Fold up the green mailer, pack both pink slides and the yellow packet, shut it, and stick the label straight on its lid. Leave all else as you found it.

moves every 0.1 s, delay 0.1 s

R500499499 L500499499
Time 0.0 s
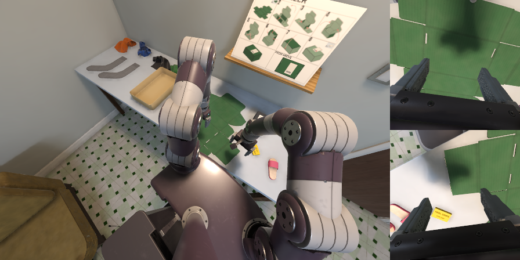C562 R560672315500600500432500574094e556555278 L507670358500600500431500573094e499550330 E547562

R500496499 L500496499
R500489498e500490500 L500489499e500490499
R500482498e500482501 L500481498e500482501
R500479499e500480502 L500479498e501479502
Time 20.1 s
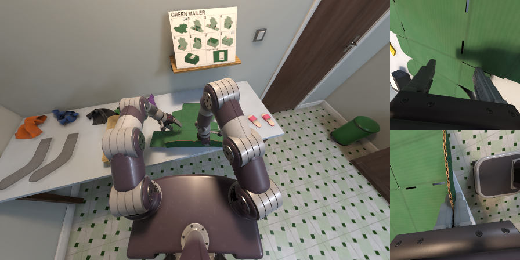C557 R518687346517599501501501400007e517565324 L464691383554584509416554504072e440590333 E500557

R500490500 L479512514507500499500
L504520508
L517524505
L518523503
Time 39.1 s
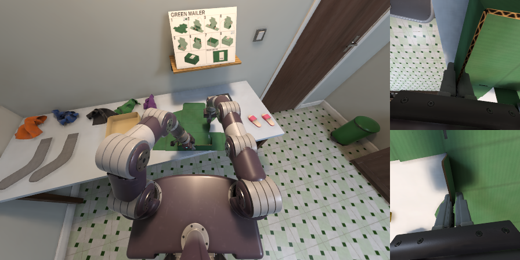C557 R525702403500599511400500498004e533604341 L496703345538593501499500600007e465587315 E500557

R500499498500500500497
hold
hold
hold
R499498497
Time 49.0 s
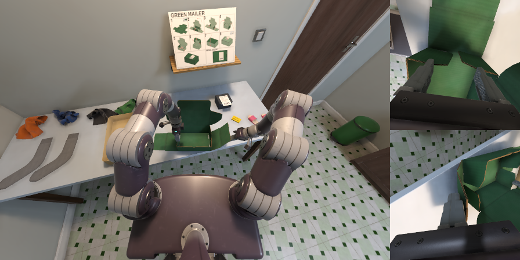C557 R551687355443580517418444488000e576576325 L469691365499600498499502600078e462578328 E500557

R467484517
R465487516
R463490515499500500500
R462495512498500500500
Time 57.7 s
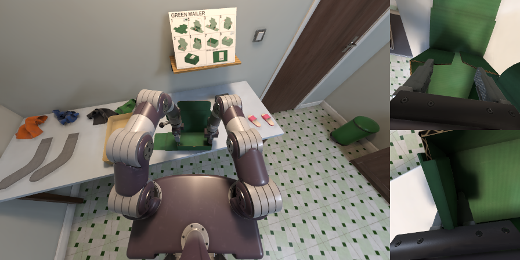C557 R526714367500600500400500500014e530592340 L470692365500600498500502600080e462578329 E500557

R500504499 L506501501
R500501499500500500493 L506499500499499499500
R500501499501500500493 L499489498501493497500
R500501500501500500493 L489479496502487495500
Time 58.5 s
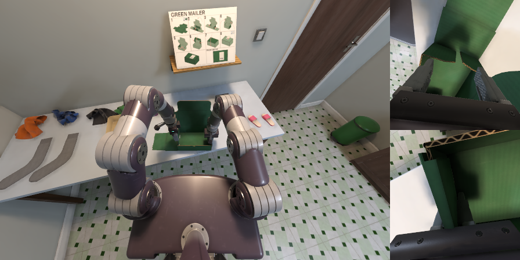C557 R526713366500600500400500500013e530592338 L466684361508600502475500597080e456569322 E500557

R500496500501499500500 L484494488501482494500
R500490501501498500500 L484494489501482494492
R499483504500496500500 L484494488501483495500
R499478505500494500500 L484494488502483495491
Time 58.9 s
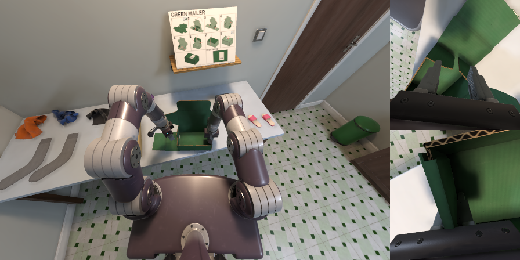C557 R526712366500600501400500499013e530590337 L458681357516598508450501587052e449565317 E500557

R499477506500492500500 L484494488502483495500
R499477507500492501500 L483494488501483495492
R499477508500492501500 L483495488501482495500
R499478507500493500500 L483496488501482494492
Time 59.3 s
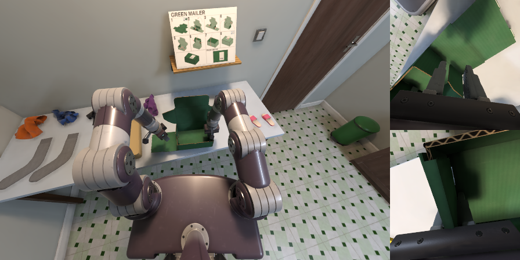C557 R525702369500600500401500487013e531583336 L451679352521597515429504571035e443562311 E500557

R499482506500494500500 L482497488500483494500
R500487503500495500500 L480497488500484493493
R500493502 L479499488500484492500
L478501488499484491495
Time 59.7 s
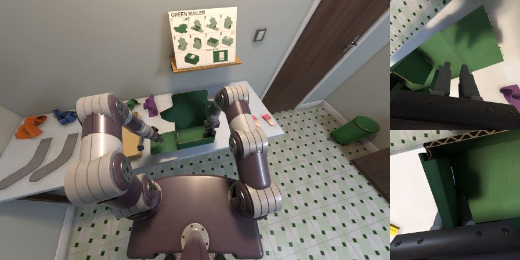C557 R525695372500600500402500478013e531578334 L444678348524595521415510552020e437562304 E500557

L478503487499484491500
R501499499500500501500 L477504487499484491495
L476504488499485490500
L476505487499485490500
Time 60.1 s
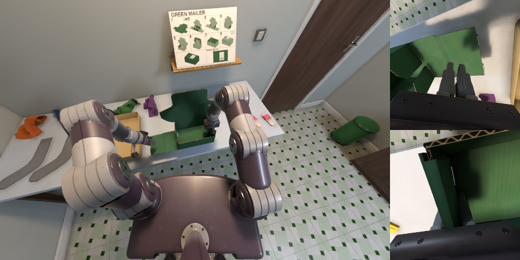C557 R525694372500600500403500477013e531578334 L433679343532590528407525527009e429565299 E500557

L477508488499485490500
L480513490499485490491
L485526495499487490500
L493537499499489490500
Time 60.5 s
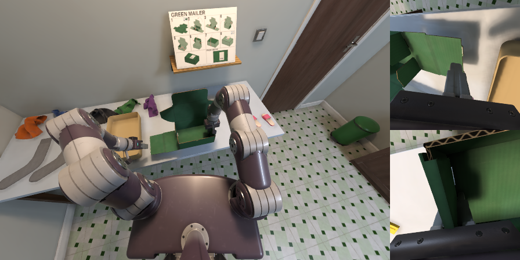C557 R525694372500600500403500477013e532578334 L422682338540585535409540505000e418570297 E500557

L504537505500493494500
L512531510
L513523510
L512514507
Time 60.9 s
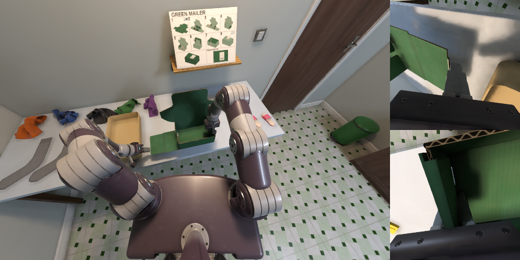C557 R525694372500600500403500477013e532578334 L423698341544581539413550496000e412586301 E500557

L509499504
R500501499 L508485501500500500500
R498509498 L517476501498500498500
R498519498 L527473504496501496500
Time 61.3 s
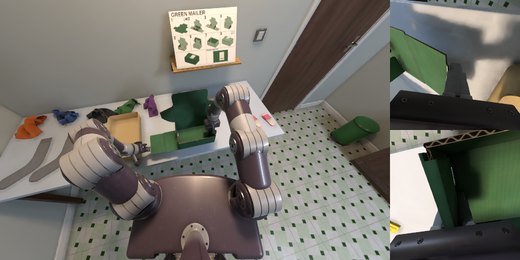C557 R526694372501600501403501478013e532578334 L426699343544581539413549495000e414587302 E500557

R498530498 L535477507495502495500
R499538499 L538482510495502494500
R500534499 L537481512496501495500
R500524499 L534477513
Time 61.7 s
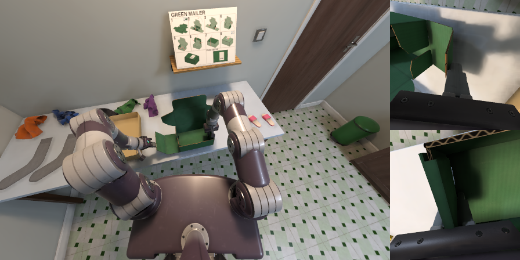C557 R525707372501600500402501478013e530589338 L438689346549580533416554493000e422578306 E500557

R500512498 L532476513
L533479513
L535484514
L536488514500501499500
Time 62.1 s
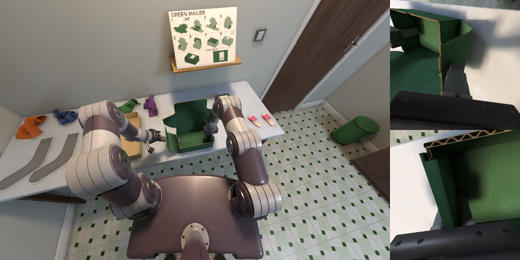C557 R525714372500600500402500479013e531595339 L453680352551580531417556492000e432571307 E500557

L537494512498501499500
Re500501499 L535502510497500500500e521501514
L524518506493499502500
L511532503489499505540
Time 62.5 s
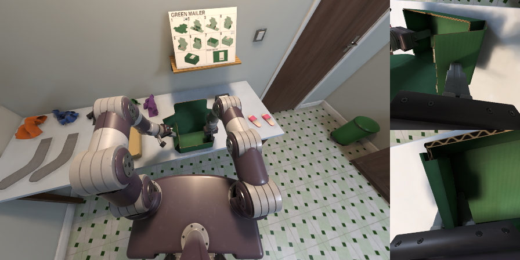C557 R525714372500600500402500478013e531595339 L468678357551581528417556491000e442569311 E500557

L505533501488499509540
L504526500489498513540
L504520500492498515540
L503524499493499515540
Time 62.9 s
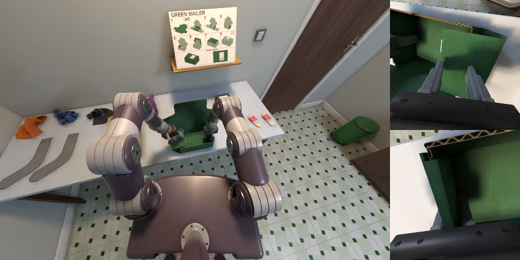C557 R525714372500600500402500478013e531595339 L472689359539591514411542480045e449574322 E500557

L503529500494500515520
L504530501495500514500
R500500500500500500500 L500498501501500499500
L501497501500500499500
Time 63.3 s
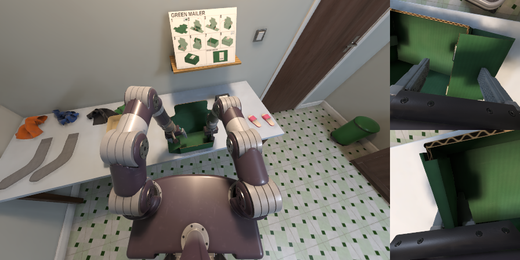C557 R525714372500600500402500478013e531595339 L471693358524597508406525477094e455573327 E500557

L501498502
hold
hold
L498490499503500498460
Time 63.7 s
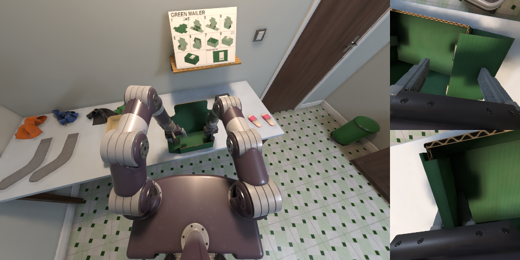C557 R525714372500600500402500478013e531595338 L471692358524597507406525477094e455573327 E500557

L494480498504501496500
L484475495506501493500
L474475492508501491500
L466483489510502489500
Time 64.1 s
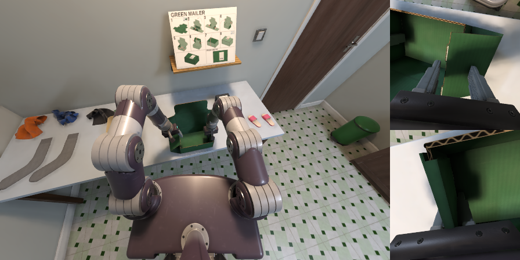C557 R525714372500600500402500478013e530595338 L468685357530595513408532479054e450568321 E500557

L462493488510502489460
L463506488508501490460
L466517488507502491476
L469526490506502493500
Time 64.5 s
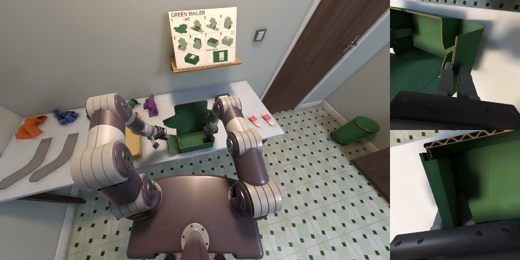C557 R525714372500600500402500478013e531595339 L452682353545586525414549487014e434570312 E500557

L476531491506502495500
L487529495504502497500
R500500499 L497523498
L502513500
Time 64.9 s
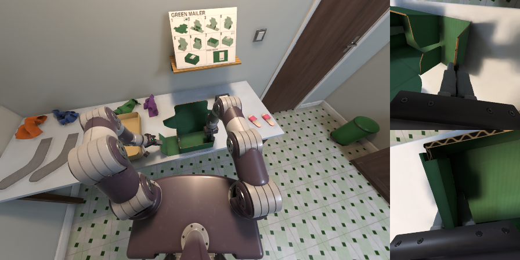C557 R525713372500600501403500478013e531595339 L441694350552580531418557491007e422583311 E500557

hold
hold
hold
L506504500501503500507
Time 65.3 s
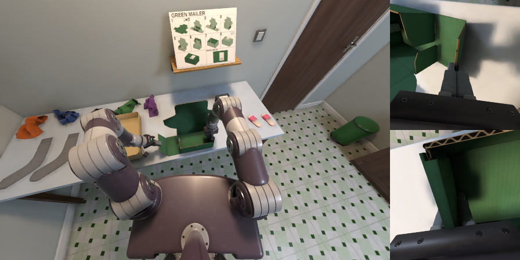C557 R526714372500600500402500479013e531595340 L439695351551580531418556490005e421585312 E500557

L503498500
L505489501500503503500
L506479501499501506507
L510475500499500507500
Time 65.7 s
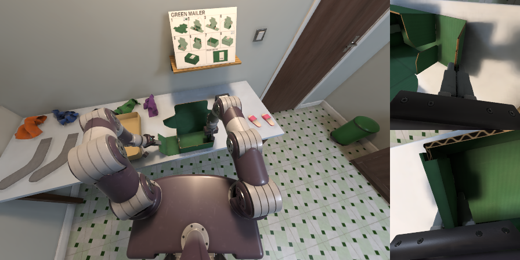C557 R525713372500600500402500478013e531595338 L440693351550581531417555491006e422582311 E500557

L513476502499500507500
L515478503499500507500
L515479504499500507500
L517481504499499507500
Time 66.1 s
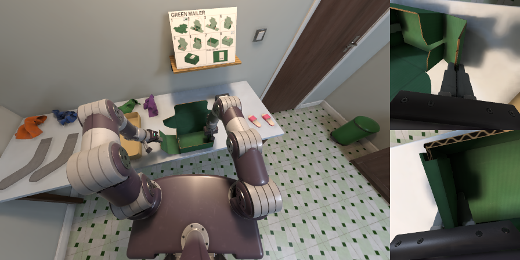C557 R525714372500600500402500478013e531595338 L444683352540587529411544488006e431570308 E500557

L518482504499499507500
L520483504499499507500
L521485505499499507500
L522487505499499506500
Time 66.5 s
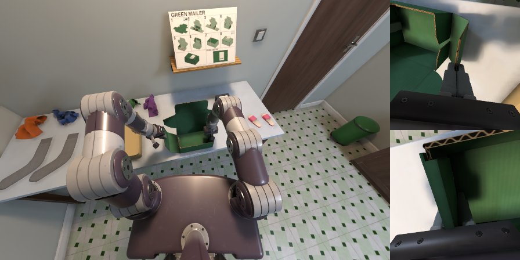C557 R525714372499600500402499479013e531595338 L452676353528592528407534484006e441561307 E500557

L522489505499499506500
L523490506499499506500
L523492506499499506500
L519494505499499505500
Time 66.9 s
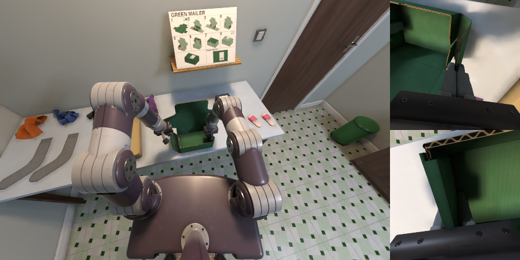C557 R525714372499600499402499479013e531595338 L461671355518595526404523482006e450555309 E500557

L514496504499500503500
L508497502500500501500
hold
hold
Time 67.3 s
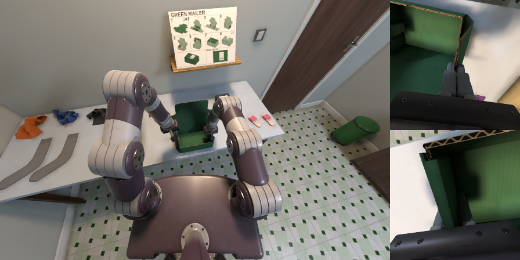C557 R525714372499600499402499479013e531595338 L467670356511596524403516481006e456552314 E500557

R500500499
L500499501501500499520
L500498500
L500495499
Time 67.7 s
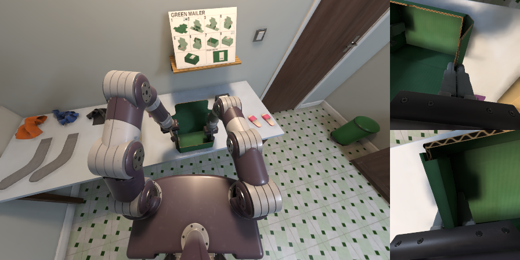C557 R525714372499600499402499479013e531595338 L467670357512596525403517481014e456552314 E500557

L496488497501500497500
L489483495501501493500
L475487491502503488500
L463495487503504485485e461506484
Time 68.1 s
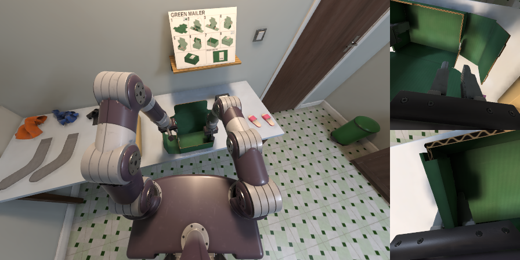C557 R525714372500600500403500478013e530595338 L465666356517595526404522481026e453550309 E500557

L458503486504503485500
L457510487504503485489
L460518488503503487500
L464524488502503489500
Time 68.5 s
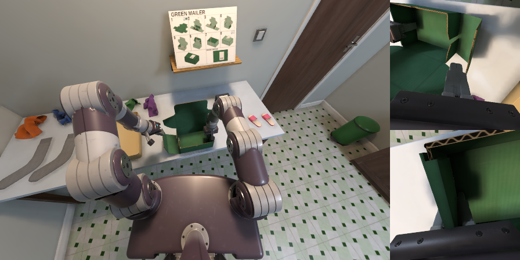C557 R525713372500600500403500478013e531594339 L448666352540587530411545488000e435554304 E500557

L471522489502502492500
L480516492501501495500
L491508495
L498502498500500500500
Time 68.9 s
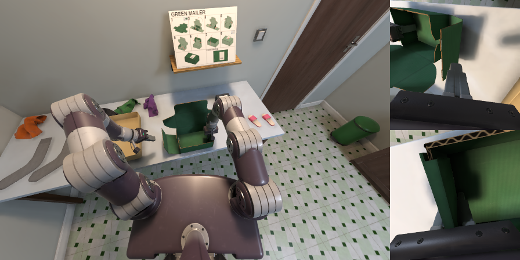C557 R525713372500600500403500478013e531594338 L435675348552579531418557493000e420566306 E500557

hold
hold
hold
hold
L502499500
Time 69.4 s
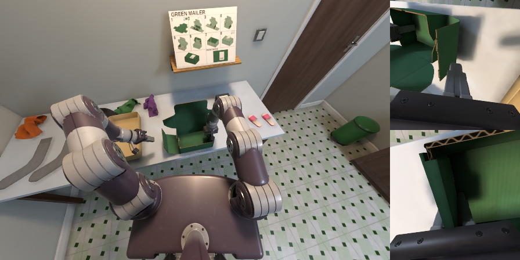C557 R525713372500600500402500478013e531594338 L434675348553579531418557493000e418567307 E500557

hold
hold
hold
L502506500
L505514501
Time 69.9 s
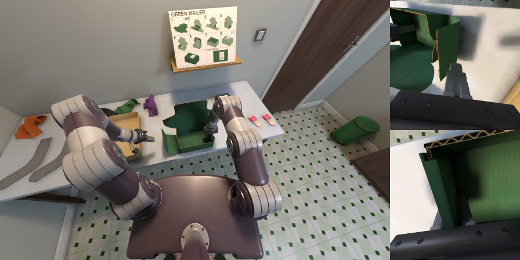C557 R525713372500600500402500478013e531594338 L434675348553579531418557493000e419566307 E500557

L508522502
L509527503
L510529503
L510529503
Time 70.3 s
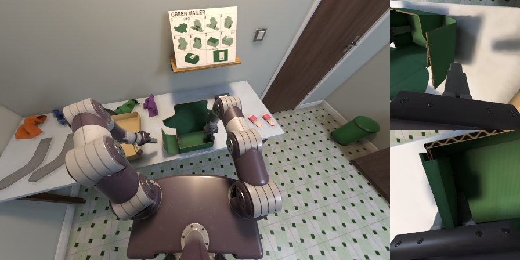C557 R525713372500600500402500478013e531594338 L437685349553579530418557493000e418574311 E500557

L511529504501501500500
L512529505
L514528506
L515525507
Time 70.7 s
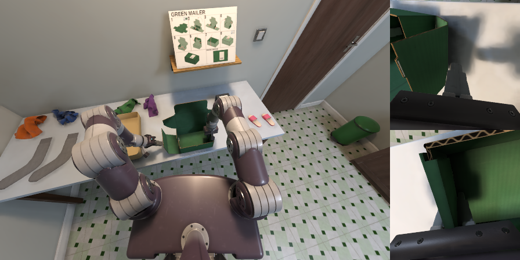C557 R525713372500600500402500478013e531594338 L441698351554579530418558494000e419587316 E500557

L514519506
L512512504
L510503503
L510496502
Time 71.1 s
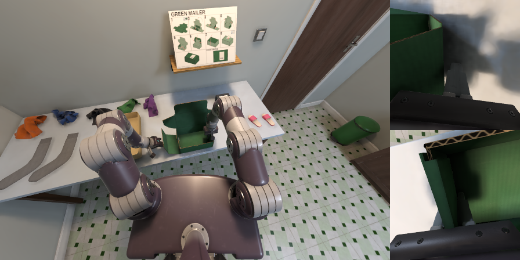C557 R525713372500600500403500478013e531594338 L447707354553579530418557494000e423595319 E500557

L514490502
L518487503
L518485504
L519485504
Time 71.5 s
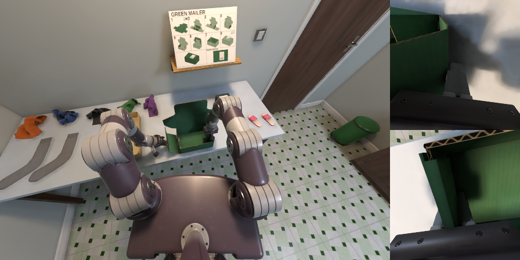C557 R525713372500600500402500478013e531594338 L453704356553579531418557494000e428592320 E500557

L520487504500500500500
L518488503
L503489499499501497500
L489489495498501495540
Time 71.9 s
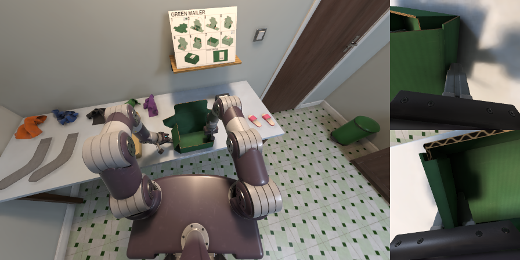C557 R525713372500600500402500478013e531594338 L461698358552579531418557493000e435587320 E500557

L494486496496501495540
L509483501495500497540
L521486504495500501539
L525492504494499506500
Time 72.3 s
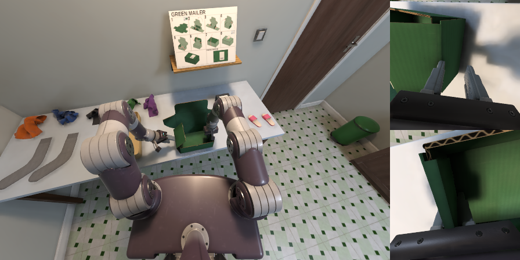C557 R525713372500600500402500478013e531594338 L460692357557578526421561491040e433582320 E500557

L525497504493499510500
L523501504492499513500
L519504503492499515500
L514507502492499516500
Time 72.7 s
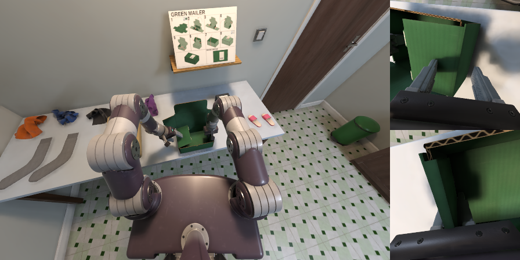C557 R525713372500600500402500478013e531594338 L470691359546587517414548484066e445577323 E500557

L510509501492499516500
L506512501493499516500
L502519500494500516500
L498524500496500516506
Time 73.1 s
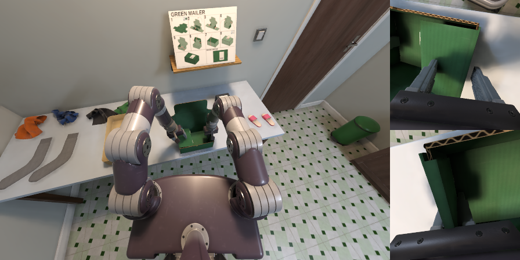C557 R525713372500600500402500478013e531594338 L475695359523597506405524478066e458575330 E500557

L494525499498499513500
L490523497499499510517
L489519496499500506500
L491513497
